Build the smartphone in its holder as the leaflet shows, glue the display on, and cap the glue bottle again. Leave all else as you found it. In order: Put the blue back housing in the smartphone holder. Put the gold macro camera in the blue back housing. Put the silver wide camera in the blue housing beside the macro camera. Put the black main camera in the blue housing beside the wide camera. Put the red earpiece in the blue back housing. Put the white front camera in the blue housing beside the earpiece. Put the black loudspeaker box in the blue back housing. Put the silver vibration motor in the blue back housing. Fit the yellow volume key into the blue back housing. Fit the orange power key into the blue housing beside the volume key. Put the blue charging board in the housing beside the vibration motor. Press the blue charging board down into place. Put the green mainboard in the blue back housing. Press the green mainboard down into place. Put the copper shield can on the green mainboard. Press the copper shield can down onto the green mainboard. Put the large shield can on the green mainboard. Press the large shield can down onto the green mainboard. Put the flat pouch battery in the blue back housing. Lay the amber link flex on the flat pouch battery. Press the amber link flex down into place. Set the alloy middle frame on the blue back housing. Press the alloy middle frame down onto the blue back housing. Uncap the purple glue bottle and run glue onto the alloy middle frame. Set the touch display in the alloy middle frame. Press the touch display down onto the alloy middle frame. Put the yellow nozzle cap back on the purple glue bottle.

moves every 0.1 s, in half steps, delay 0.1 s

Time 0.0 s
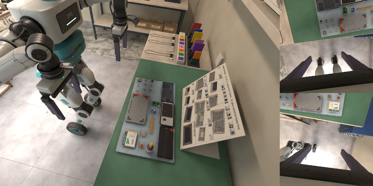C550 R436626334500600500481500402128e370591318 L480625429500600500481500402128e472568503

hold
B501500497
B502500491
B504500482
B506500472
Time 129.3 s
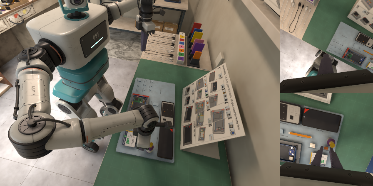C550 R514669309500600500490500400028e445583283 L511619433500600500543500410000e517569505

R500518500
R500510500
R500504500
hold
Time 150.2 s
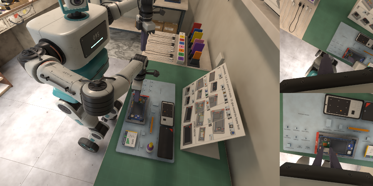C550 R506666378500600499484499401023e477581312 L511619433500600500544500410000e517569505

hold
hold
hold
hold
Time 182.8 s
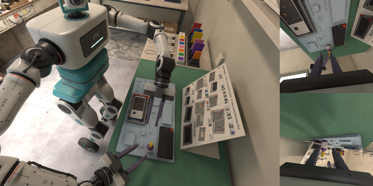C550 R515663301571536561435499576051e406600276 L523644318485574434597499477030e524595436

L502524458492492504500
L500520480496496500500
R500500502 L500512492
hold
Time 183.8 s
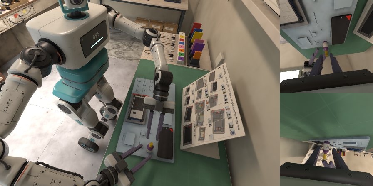C550 R518664301571536560436500577051e407601276 L524649310488571430598500482030e521598431

R520508514 L498514486
R526512520 L496520482
R526512518 L496520482
R522512518 L496516484
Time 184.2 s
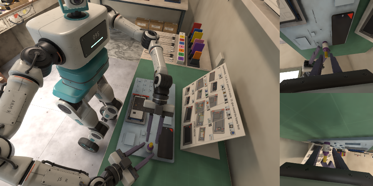C550 R522666305571536560436500577051e410602276 L523653307487571431598500482030e520600429

R518510516 L498514486
R512506510 L500508492
hold
L500500500
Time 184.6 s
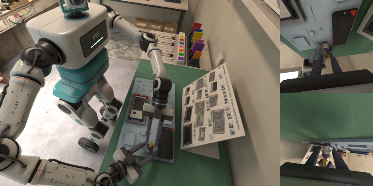C550 R525668308571536560436500577051e413604277 L523655305487571430598500482030e517602425

R500500500500500500477 L500500500500500500481
hold
hold
hold
hold
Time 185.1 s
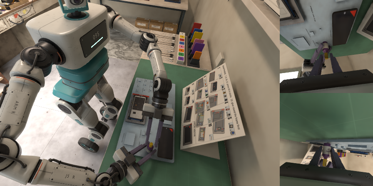C550 R525668308571536560436500577029e413604277 L523655305487571431598500482019e517602425

hold
hold
L500500500500500500494
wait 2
L500494500
L500488500
L500476498
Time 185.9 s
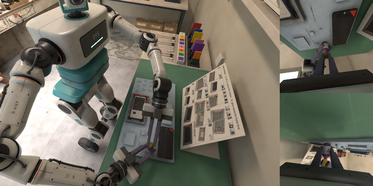C550 R525667308571536560436500577029e413604277 L523655305488571431598500482016e517601425

L500468498
L500466500
R500500500 L500470502
L500482500
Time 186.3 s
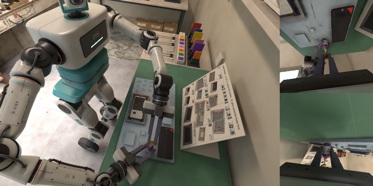C550 R525668308571536560436500577029e413604277 L523649305488571431598500482016e518598426

hold
L500500500
hold
L500498502
L500484506500498500500
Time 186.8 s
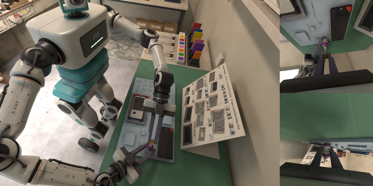C550 R525668308571536560436500577029e413604277 L523646305487571430598500482016e518597426

L502472518
L508476554500494500500
R500496500 L511488592500490500500
R500480502 L513496614500488502500
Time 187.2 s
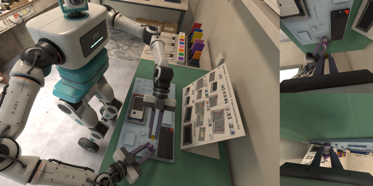C550 R525668307571536560436500577029e413604277 L524642313491571430599499486016e525593439

R500456502502500502500 L513500620500486502500
R496430506508502508500 L511502622502486502500
R492416516516506518500 L511502624502486502500
R488430530532510534500 L513504624502486502500e501488618
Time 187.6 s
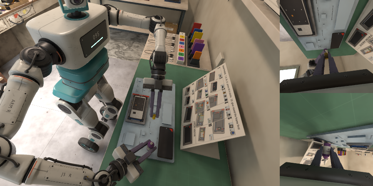C550 R525656309571537561437494577029e409598276 L526642340498570429600500497016e530590466

R482452544548512548500 L513502624502486500500e491486622
R478470550556514554500 L515502624502486500500e479494622
R478478552556518558500 L515504624502486502500e469496620
R478482554556518560500e504484498 L513504622500486502500
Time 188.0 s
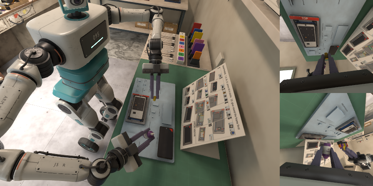C550 R520646318563539567456447572029e408593275 L529642367506570429600500509016e525588493

R478488554554518560500 L513504622502486500500
R478488552550518562500 L515502624502486500500
R476494554548518566500 L513504620502486502500
R478496554546518568500 L511502606502488502500
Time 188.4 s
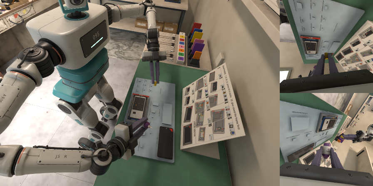C550 R516644328555540573494414551029e408591275 L531642391513570430598500518016e515588512

R478498552544518568500 L509502586502490500500
R478500550542520568500 L508502562500494500500
R478500552540520570500e522484498 L506502542500496500500
R478504552535520572500 L504502520
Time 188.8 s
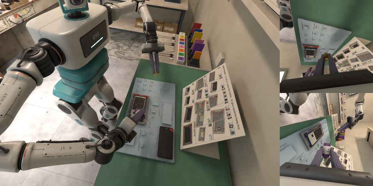C550 R510643341543541580552416515029e412588275 L533642411518570431597500526016e498588529

R478508552531520572500 L502502506
R478514552529520574500
R478514552529520574500
R478514550527520572500
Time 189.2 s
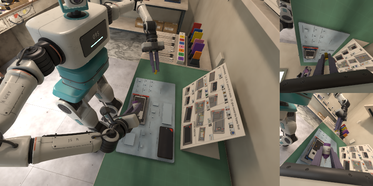C550 R505645353532543584589457488029e419585275 L533643412519571432596500527016e497588530

R480518546524518566500
R488534530516512544500
R494548514508506520500
R498546502
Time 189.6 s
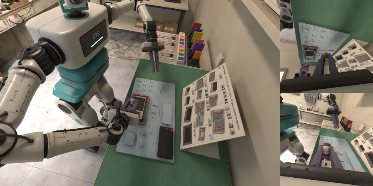C550 R501652361524542587597498474029e425587276 L533643413519571432596500527016e497588530

R500534500500500502500
R500524500
R500520500
R500512500
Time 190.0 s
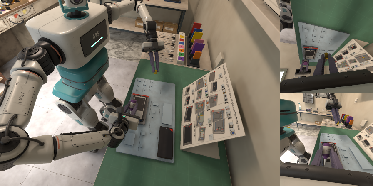C550 R501659361524542588596500474029e428590277 L533643412519571432596500526016e497588530

hold
hold
hold
R500500500500500500495
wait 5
R500500504
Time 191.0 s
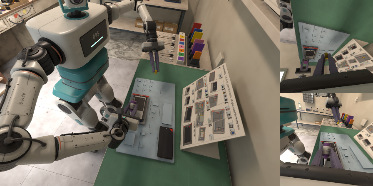C550 R501660361524542588596500474029e428590277 L533643412519571432596500526016e497588530

R502500514
R504500524
R506500526
R504500526
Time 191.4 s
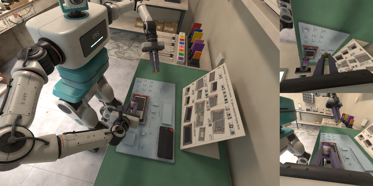C550 R502660366524542588597500474029e430590277 L533643412519571432596500527016e497588530

R504500524
R504500524
R504500524
R504500524
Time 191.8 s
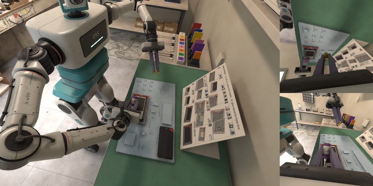C550 R503660371524542588597500474029e433591278 L533643412519571432596500527016e497588530

R504500524
R504500524
R504500524
R506500524
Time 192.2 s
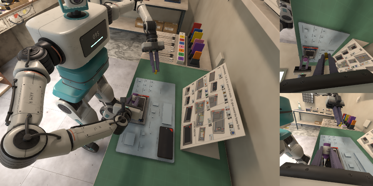C550 R503660376524542587596500474029e436592279 L533643412519571432596500526016e497588529

R504498526
R504500524
R504500524
R506500524
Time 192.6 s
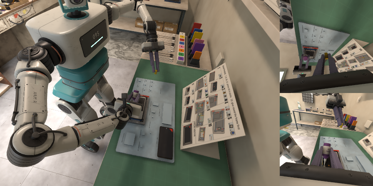C550 R504660382524542588597500474029e440592281 L533643412519571432596500526016e497588529

R504500524
R504500524
R504500524
R504500524
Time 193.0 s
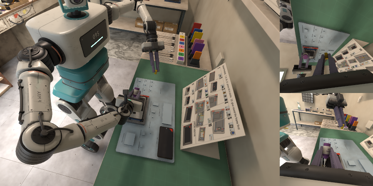C550 R505660387524542588596500474029e444593282 L533643412519571432596500526016e497588529

R504498526
R506498524
R504500524
R504500524
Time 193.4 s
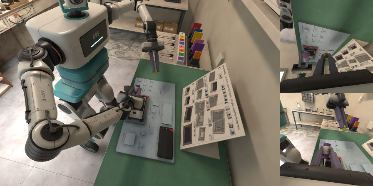C550 R506660393524542588596500474029e448594284 L533643412519571432596500527016e497588529

R504500526
R506500520
R508500512
R514500504
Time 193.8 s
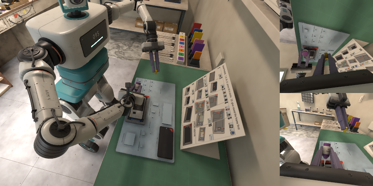C550 R507660397524542588596500474029e451594287 L533643412519571432596500526016e497588529

R520500498
R522500496
R524500494
R526500496
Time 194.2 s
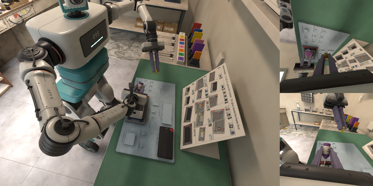C550 R511660397524542588597500474029e453594288 L533643412519571432596500527016e497588530

R526498496
R526498496
R526500494
R524500496
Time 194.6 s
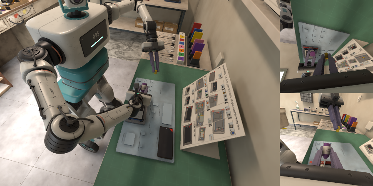C550 R518660396524542588597500474029e456594290 L533643412519571432596500527016e497588530

R524500496
R520500494
R512500492
R506500492
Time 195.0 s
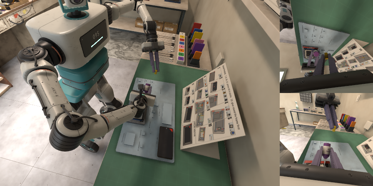C550 R522660395524542588597500474029e458595291 L533643412519571432596500526016e497588530

hold
hold
hold
R498500490
R496500480
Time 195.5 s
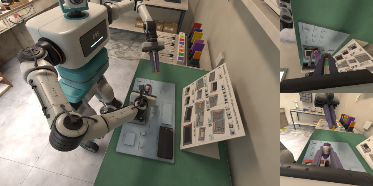C550 R522660394524542588596500474029e457594291 L533643412519571432596500526016e497588530

R496500474
R496500474
R496500476
R496500476
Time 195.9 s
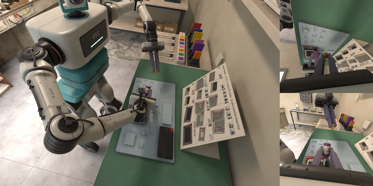C550 R522660388524542588596500474029e454594288 L533643412519571432596500526016e497588530

R494500474
R496500474
R496500476
R496500476
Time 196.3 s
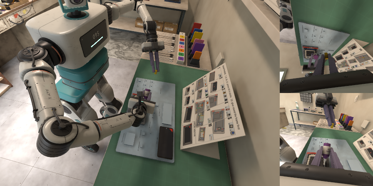C550 R521660383524542588596500474029e451594286 L533643412519571432596500526016e497588530

R494500476
R496500476
R496500476
R496500476
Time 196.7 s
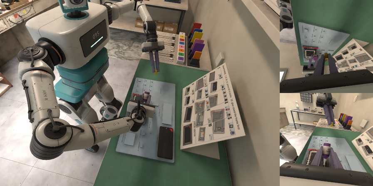C550 R520660378524542588596500474029e448593285 L533643412519571432596500526016e497588530

R496500476
R496500476
R496500474
R494500476
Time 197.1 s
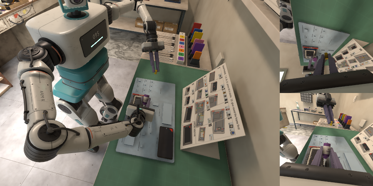C550 R519660372524542588596500474029e445593283 L533643412519571432596500526016e497588530

R494500476
R496500476
R496500476
R496498476
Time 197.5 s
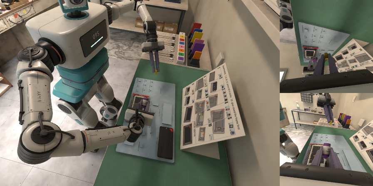C550 R518660367524542588596500474029e442593282 L533643412519571432596500526016e497588530

R496498474
R496500476
R496502476
R494500478
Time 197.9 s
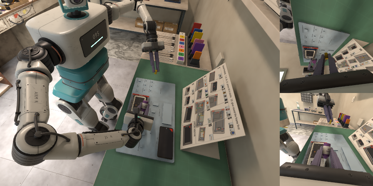C550 R517660361524542588596500474029e440593281 L533643412519571432596500526016e497588530

R494500484
R492500490
R484500498
R478498504
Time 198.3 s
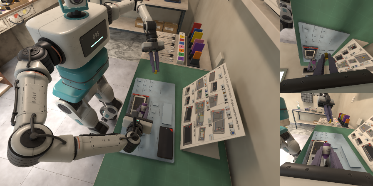C550 R515660358524542587596500474029e437592280 L533643412519571432596500526016e497588530

R476498504
R474500506
R474502506
R474500504
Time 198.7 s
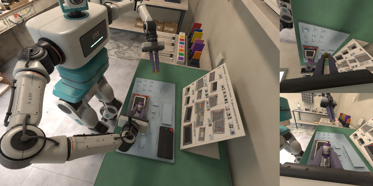C550 R510660359524542587596500473029e433592278 L533643412519571432596500526016e497588530

R474500504
R476500504
R476500504
R476500506
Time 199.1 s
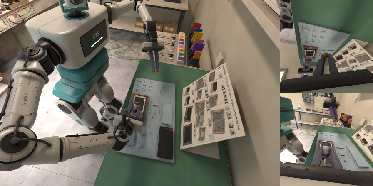C550 R504660360524542587596500473029e429591277 L533643412519571432596500526016e497588530

R482500508
R490500506500500500509
R496500506
R500500502
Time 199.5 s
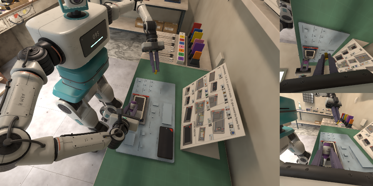C550 R501660361524542587596500474029e427591277 L533643412519571432596500526016e497588530

hold
hold
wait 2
R500492500
R500482500
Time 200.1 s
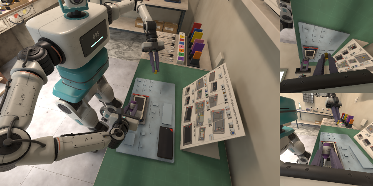C550 R501659361524542587596500474029e427591277 L533643412519571432596500526016e497588530

R500462498500498496500
R502446492496496488500e482472496 Le502500500
R510446478488492470500
R516454466482486452500
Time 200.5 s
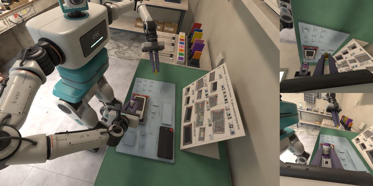C550 R502649359526543586597488477029e422586276 L533643412519571432596500526016e497588529

R518468456478482438500
R520480450474480430500
R522488448473480426500
R524490448471480426500
